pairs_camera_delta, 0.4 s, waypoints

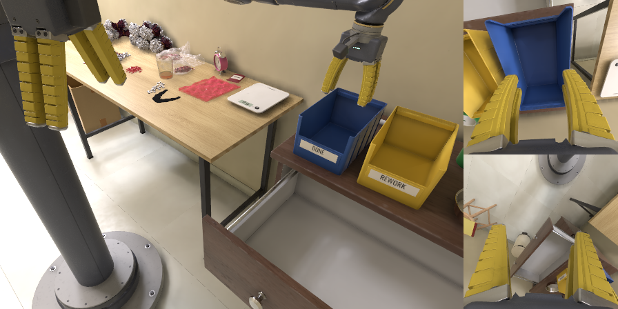R -210 -74 407, -3 79 62, 23 -60 77, 110. L 296 -153 741, -5 79 62, -73 -45 51, 78. Camera 1292, 3 -79 -62

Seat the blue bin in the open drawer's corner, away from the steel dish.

R: position x=+0 y=+0 z=+0 rotation rx=+0.1 ry=+0.0 rz=+0.0 | L: position x=+7 y=+8 z=+3 rotation rx=+0.2 ry=-0.4 rz=-1.5 grip=-1
